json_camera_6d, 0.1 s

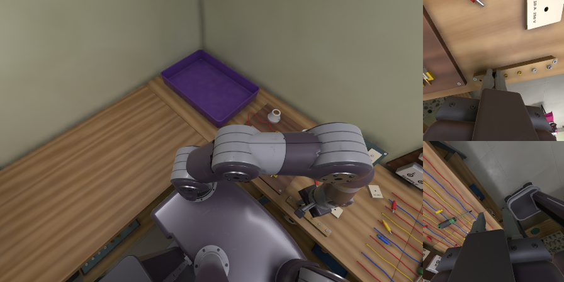R 546 510 370, 0 49 87, -95 28 -16, 40. L 357 254 687, 1 48 88, 32 83 -46, 8. Base. Camera 742, 0 -48 -88
{"right": {"position": [0.546, 0.510, 0.370], "rotation": [0.324, 0.827, -0.460, -0.946, 0.283, -0.156], "gripper": 0.040}, "left": {"position": [0.357, 0.254, 0.687], "rotation": [0.946, -0.287, 0.150, 0.323, 0.829, -0.456], "gripper": 0.008}, "base": [0.000, 0.000, 0.000]}

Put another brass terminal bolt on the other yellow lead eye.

{"right": {"position": [0.546, 0.510, 0.370], "rotation": [0.324, 0.827, -0.460, -0.946, 0.284, -0.156], "gripper": 0.040}, "left": {"position": [0.357, 0.249, 0.680], "rotation": [0.943, -0.293, 0.155, 0.332, 0.827, -0.455], "gripper": 0.006}, "base": [0.000, 0.000, 0.000]}
